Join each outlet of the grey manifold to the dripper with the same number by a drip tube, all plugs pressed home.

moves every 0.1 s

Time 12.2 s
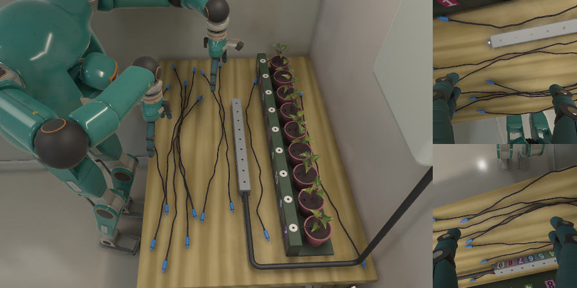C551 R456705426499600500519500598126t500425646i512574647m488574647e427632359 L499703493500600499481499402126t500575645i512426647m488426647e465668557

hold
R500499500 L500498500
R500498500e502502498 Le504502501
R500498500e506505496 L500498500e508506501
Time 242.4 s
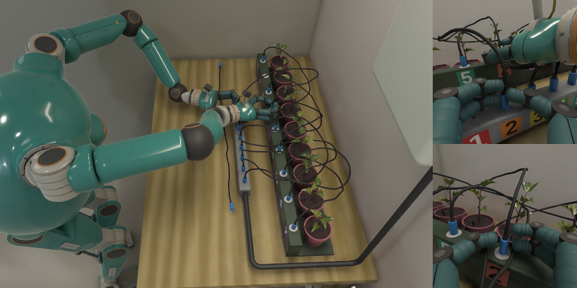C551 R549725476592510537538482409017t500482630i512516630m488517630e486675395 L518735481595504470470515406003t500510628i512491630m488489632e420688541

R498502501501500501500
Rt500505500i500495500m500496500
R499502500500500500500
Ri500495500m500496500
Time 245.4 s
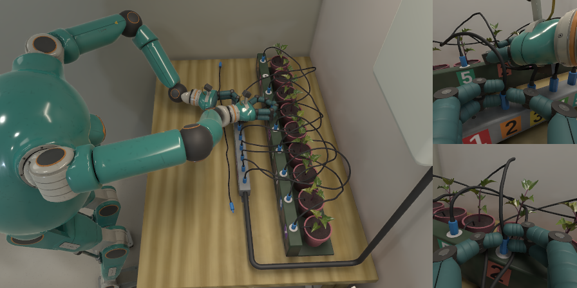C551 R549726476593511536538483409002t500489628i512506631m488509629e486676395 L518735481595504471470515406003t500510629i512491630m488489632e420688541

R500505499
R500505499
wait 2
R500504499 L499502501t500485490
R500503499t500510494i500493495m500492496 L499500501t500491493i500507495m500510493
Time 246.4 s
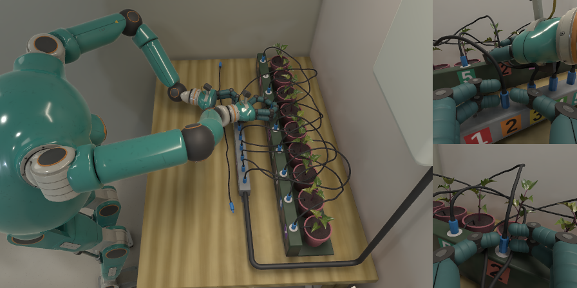C551 R548726475592511537538483409013t500484630i512514630m488514630e486675394 L517735482595505470470515406014t500516629i512485630m488486630e419687542

R488485495t500490500i500511500m500510500e501484495 L488498504t500503500i500497500m500497500
R492472496500499499500t500485501i500516500m500516500 L491497503502501500500t500501500i500499500
R495466496502497500500t500482507i500522512m500523512 L493495503508505503500t500499500i500501500e496481505
R496469495504494502500t500480515i500522516m500522516 L494495502514509507500e496469506
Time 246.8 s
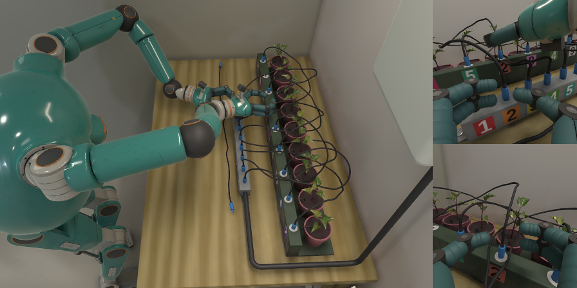C551 R544716473592511539540484410044t500469632i512530634m488530634e487666390 L513733484594508468467520408019t500519629i512482630m488483630e416683545

R496474495505492502500t500483514 L496495503518512509500e495464505
R497479495505491502500i500507505m500507505 L495497503519513510500
R498478495505490502500m500502502 L496494504520514510500
R497481493505490502500 L494496504520514511500
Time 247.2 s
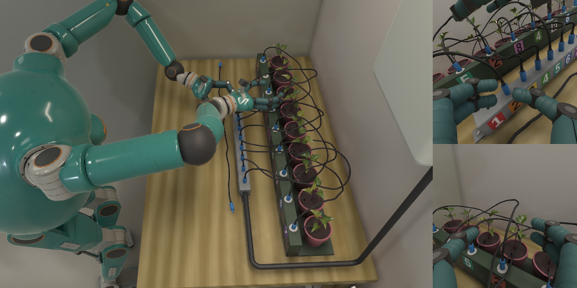C551 R543706472586511549550491414076t500453646i512546646m488546646e488658379 L510732484586528457449536422018t500518629i512483630m488483630e414668547

R497479492505489502500 L494493505520515511500
R496480492504489501500t500501499 L494494505520515511500
R495480491503488501500 L493494507520515511500
R495480489502488501500 L492494507519515511500
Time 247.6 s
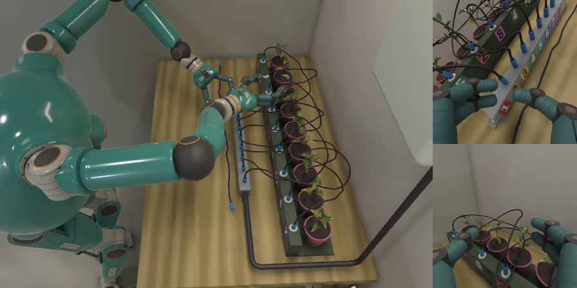C551 R541697469577509563564498423076t500453646i512546646m488546647e487654365 L507730487569554453428547449018t500518629i512483630m488483630e413655545

R495480486501488500500 L491492509519516511500
R493482484501487500500 L490492511519516511500
R492483481499486500500 L489492514518516510500
R491485478498485500500 L488491517518517510500
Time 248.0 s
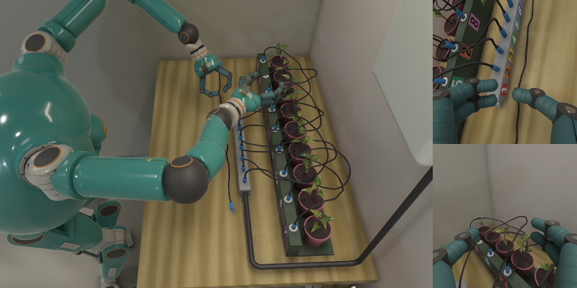C551 R537687462561509579579499439076t500453646i512546646m488546647e483652350 L502726492546579459411544486018t500518629i512483630m488483630e412650544

R488487472495484499500 L486490523518518511500
R484491466492483498500 L485488528517518511500e502489494
R481497458488483497500 L484488536515517509500e499491497
R478505452484484497500 L485488543513516508500e496494500
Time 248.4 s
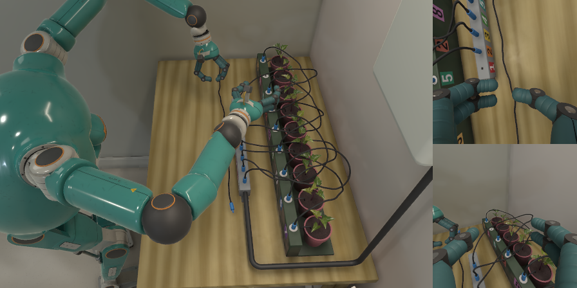C551 R530683447540518590591491461076t500453646i512546646m488546647e475654329 L495721505524593472407530520018t500518629i512483630m488483630e412646542

R476512449480486497500 L488491548511513507500e496499502
R475516450478488498500 L493491549509510505500e497500502
R475524452477490499500 L496496549508506504500e502503501
R476528454476492500500 L500498547507504503500e504505500
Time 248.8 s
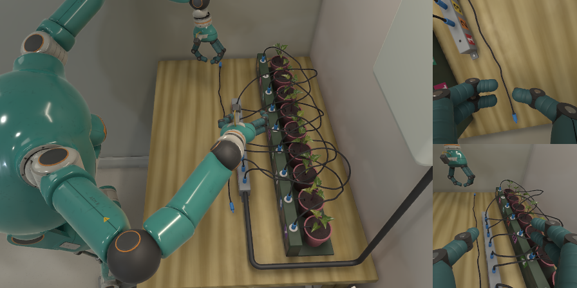C551 R520690427527541587596481480076t500453646i512546646m488546647e462655314 L491718524513597481409519537018t500518629i512483630m488483630e411646543

R477533456475493501500 L504502543506502503500e510508497
R478535460474495502500 L508504540505500503500
R479537463473497504500 L510508537505498503500
R482537467473498504500 L511511533506497502500
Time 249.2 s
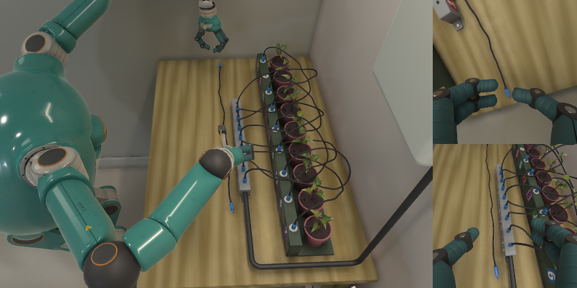C551 R510705408518571568598478497076t500453646i512546646m488546647e455653308 L494719543508599489409512540018t500518629i512483630m488483630e416651541

R485538472473498505500 L512516527506496503500
R487538477474499506500 L513519522506494503500
R490537483475501507500 L512522517506494503500
R492534488476502507500 L510524513505494504500
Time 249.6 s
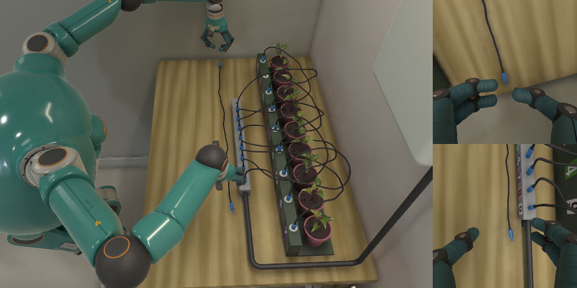C551 R503722395510593535599487506076t500453646i512546646m488546647e461654313 L499726555504600497406505534018t500518629i512483630m488483630e426660535

R495529492480502506500 L507524508505494504500
R497524496484502505500 L505521505504495503500
R498518499487501504500 L502516503503496502500
R500513500491501503500 L501513501503497501500
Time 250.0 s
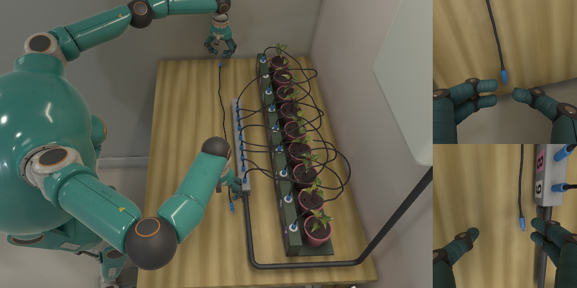C551 R500735391502600505600498505076t500453646i512546646m488546647e471657322 L502736558498600504403497526018t500518629i512483630m488483630e434671527

R500507501495501502500 L501507501502498501500
L500503499
hold
hold
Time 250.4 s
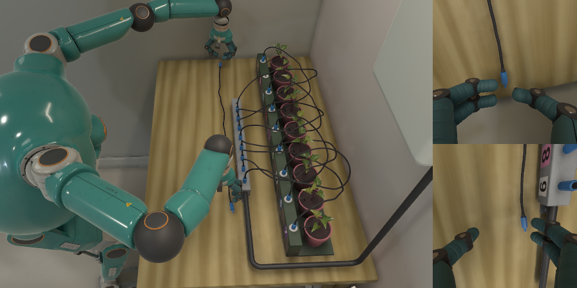C551 R500737391500600500600500504076t500453646i512546646m488546647e473658325 L502738558497600505403496524018t500518629i512483630m488483630e435672526

R502509502
R505518504
R506521504e507505509
R504518503
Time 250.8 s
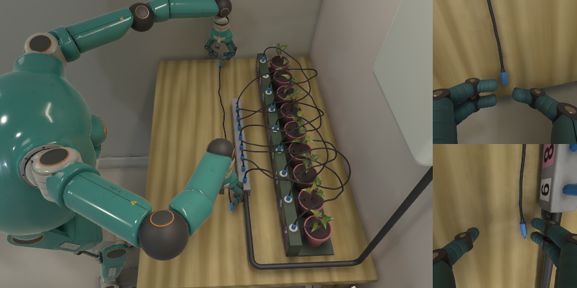C551 R502743393500600500600500504076t500453646i512546646m488546647e475660327 L502738558497600505403496524018t500518629i512483630m488483630e435672526

R501514502
R499511500t500503498i500494494m500496497
R496507500t500509492i500486484m500489487
R491503500t500512486i500487485m500488485
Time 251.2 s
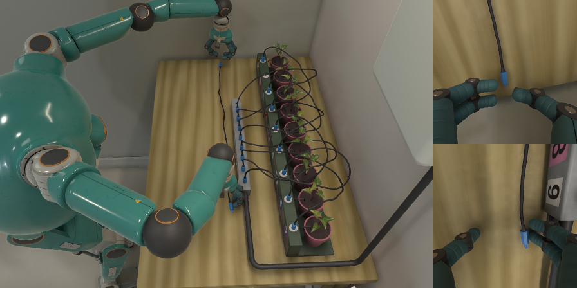C551 R501748393500600500600500504065t500457643i512538640m488541643e476661328 L502738558497600505403496524018t500518629i512483630m488483630e435672526

R486501500t500512486i500489490m500489487
R481500501t500509491i500490497m500489494
R480500501i500488500m500489498
R481500501t500503499i500489500m500488500
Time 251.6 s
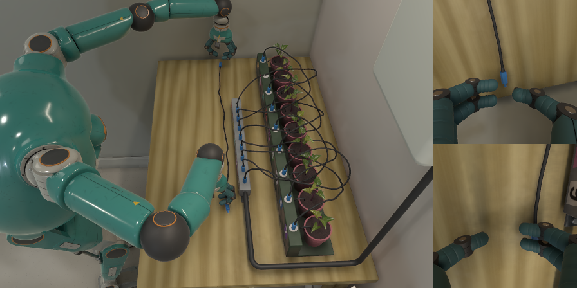C551 R494748393500600500600500504037t500470629i512524631m488526631e475661327 L502738558497600505403496524018t500518629i512483630m488483630e434672526

R484500502t500504500i500495500m500495500
R488498502t500506501i500496500m500495500
R495493501t500507500m500497500
R502486500
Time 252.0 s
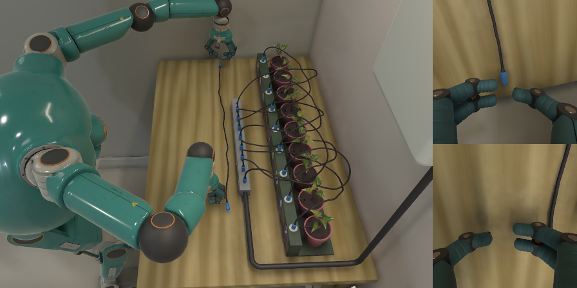C551 R489747394500600500600500504027t500475630i512518631m488519631e474661326 L502738558497600505403496524018t500518629i512483630m488483630e435672526

R504483498499499501500t500504500m500498500
R504484496498497502500t500504500
R506488490498496502500t500500499i500499499m500498499
R509491485498497501500t500503498i500497498m500496498
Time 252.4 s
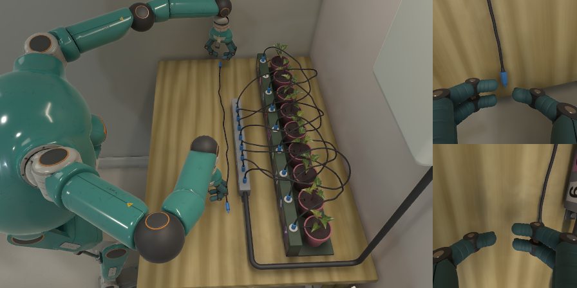C551 R491740392498600498600502508019t500480629i512517631m488517631e473658324 L502738558497600505403496524018t500518629i512483630m488483630e434672526

R509496486498497501500t500502500i500501500m500500499
R507499489498498501500i500501501m500501501
R504501494499499501500m500502501
hold
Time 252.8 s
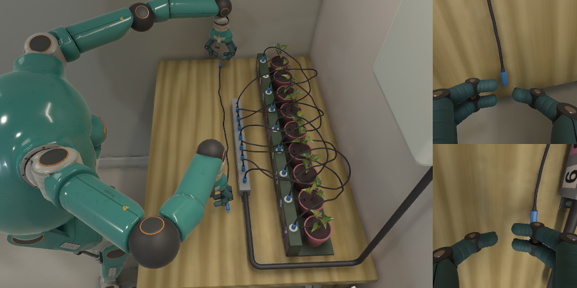C551 R494739387497600496599504511017t500482629i512517631m488516630e471658322 L502738558497600505403496524018t500518629i512483630m488483630e435672526

hold
hold
R508501505e505498508 L499508496
R518503509499501500500 L499516493
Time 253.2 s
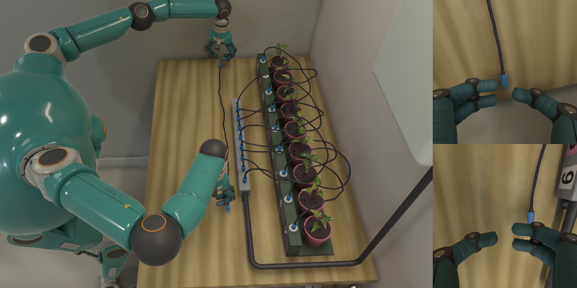C551 R497739388497600496599504511017t500482630i512517631m488517631e472658324 L501740557497600505403496524018t500518629i512483630m488483630e434672527

R523507512 L499520494
R524512513500501500500 L500520496
R518517510500502499500 L500517498
R510519505 L500515500
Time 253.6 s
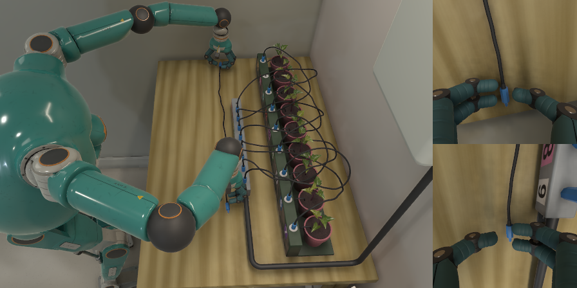C551 R505745393497600495600504508017t500482630i512517631m488517631e478661331 L501749555497600505403496524018t500518629i512483630m488483630e434675528

R504518502 L500512500
R500515500 L500510500
R496510500 L500505500500500499500
R492506500500499500500 L499504501
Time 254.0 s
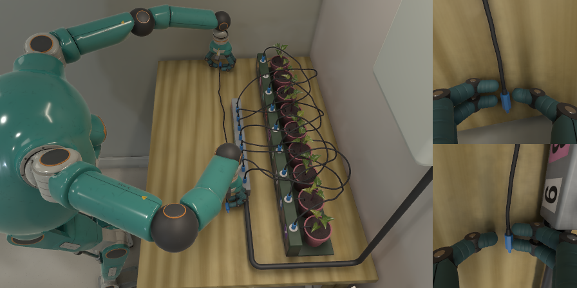C551 R505751393497600495600503509018t500482630i512517631m488517631e479664333 L502751555499600505403497524017t500518629i512484629m488483630e434678527

R486503499500492500500 Li500498502m500500501
R483501498500487500500
R489501499500490500500 Li500498503
R498501500e500497501
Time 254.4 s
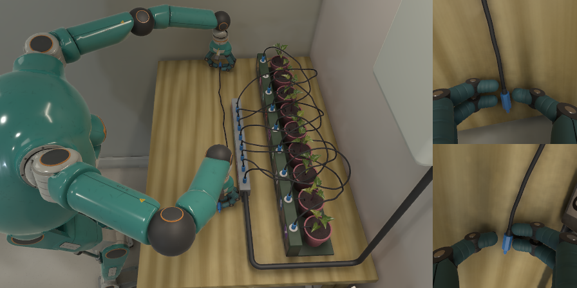C551 R499752392498600495598503522018t500482630i512517631m488517630e478664331 L502751555499600505403498524017t500518629i512484629m488483630e434677528

R502503501
R503504501 L499504500500500501500t500501501i500497503
hold
hold
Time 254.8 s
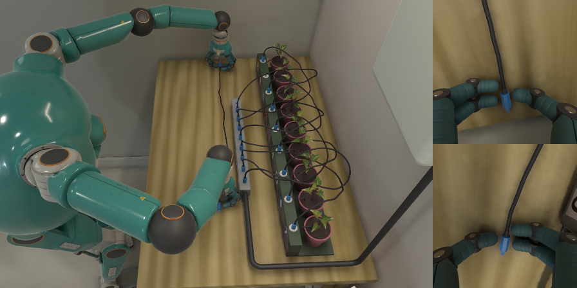C551 R500752392498600495598503522017t500482629i512516630m488517630e478663331 L502751555499600505403497524017t500518629i512484630m488483630e434678527

R500503502500502500500i500502501 L499504500500499501500i500496504
R500503503500503500500t500504500i500497501m500496500 L499503499500498501500t500496501i500502503m500504501
R500502503t500505500 Lt500495500i500504501m500505500
R500502502499501501500i500497501m500496500 Li500505501m500505500
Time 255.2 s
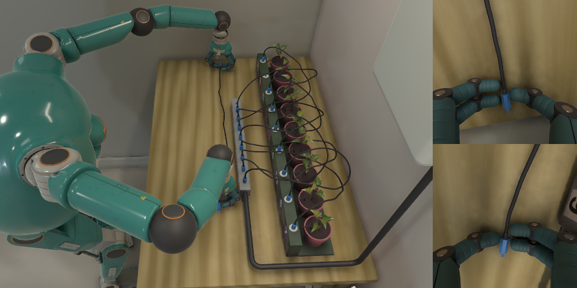C551 R500752393498600495598503519011t500485629i512513629m488514630e478663332 L502751555498600505403497523012t500515630i512486630m488486631e434677527

Rt500503500i500496501m500496500 Lt500496499i500505500m500505499
Rt500499500i500501501m500500501 Lt500499499i500501500m500502499
Rt500505497i500496499m500495498 Lt500492495i500506497m500507496
Rt500512493i500491496m500490495 Lt500486491i500511494m500512493
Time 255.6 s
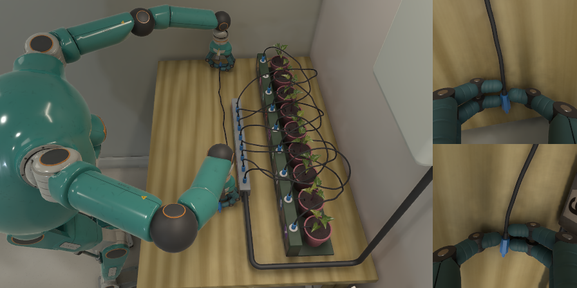C551 R500752393498600495598503519008t500487629i512512629m488512630e479663332 L502751555498600505403497523007t500513629i512489629m488489630e434678527

Rt500515490i500488494m500487493 Lt500486490i500512494m500513493
Rt500514491 Lt500488492i500510495m500512494
R499497500t500512492i500490495 L499498500t500489493i500509496e501495498
R499493500t500511494i500491496m500489495 L499493500t500490494i500508496m500511495
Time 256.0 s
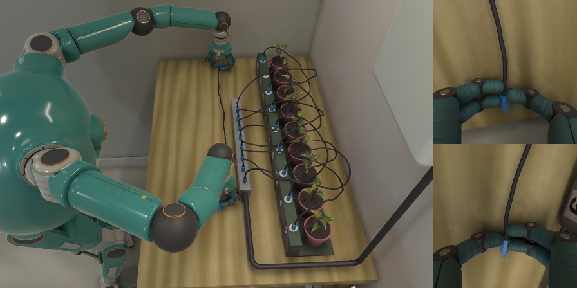C551 R500752393498600494598503519004t500490628i512510629m488511630e479663332 L501751555498600505403497523003t500510627i512491629m488489630e434677527

R500487500t500510494i500492496m500490495 L500487500t500490495i500508497
R500483499t500510495i500492497 L500483501t500491495i500507497m500510495
R500477500t500509495i500493497m500491496 L500477501t500492496
R500475500t500508496 L500475500i500506497m500509496
